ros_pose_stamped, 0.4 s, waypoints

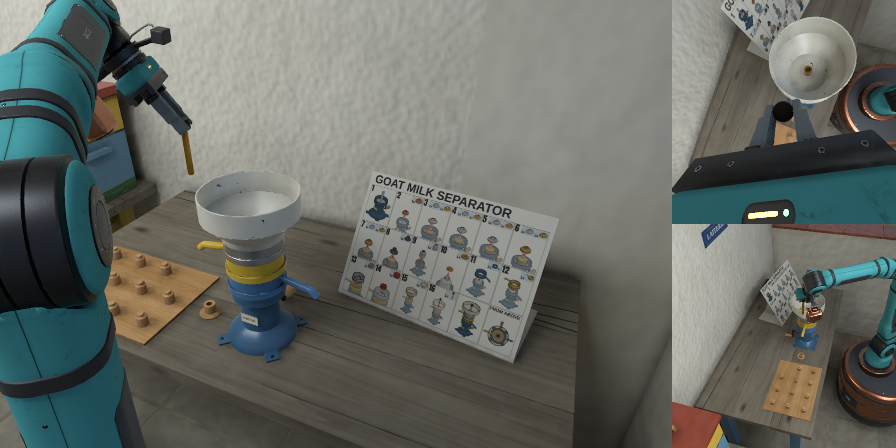R 564 273 441, 28 -48 -83, -87 -50 0, 24. Camera -103 -331 724, 79 35 -50, 41 -91 0
pose: {position: {x: 0.5639, y: 0.2726, z: 0.4408}, orientation: {x: 0.828, y: -0.479, z: 0.252, w: 0.145}}
gripper: {position: 0.0242}

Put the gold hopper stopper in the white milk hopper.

pose: {position: {x: 0.5602, y: 0.1456, z: 0.4523}, orientation: {x: 0.844, y: -0.449, z: 0.259, w: 0.137}}
gripper: {position: 0.0003}
